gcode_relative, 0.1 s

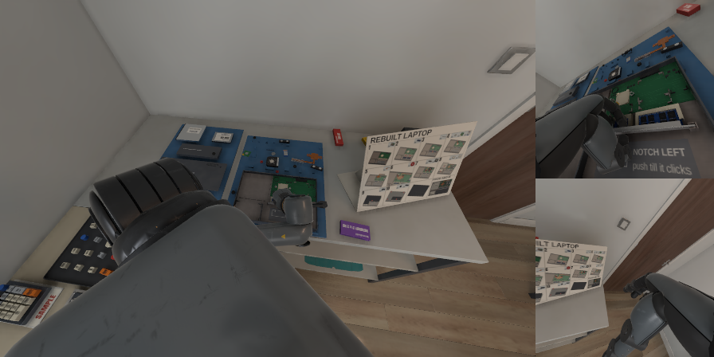R 581 -242 430, 0 0 -100, 100 0 0, 96, tips 17 -13 122, 29 106 123, 6 107 125, -18 107 121. L 361 239 21, -1 -3 -100, -39 -92 3, 0, tips 17 -37 107, 25 -55 107, 6 -45 65, -14 -43 57. Base. Head 48 55. Camera 99 53 661, 39 43 -82, 74 -68 0

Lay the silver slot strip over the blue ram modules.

T2 G91 G1 X0.0 Y0.0 Z0.0 A0.0 B0.0 C0.0 S9.0
T2 M100 (index) 0.1 -2.3 0.8
T2 M100 (middle) 0.0 0.0 2.3
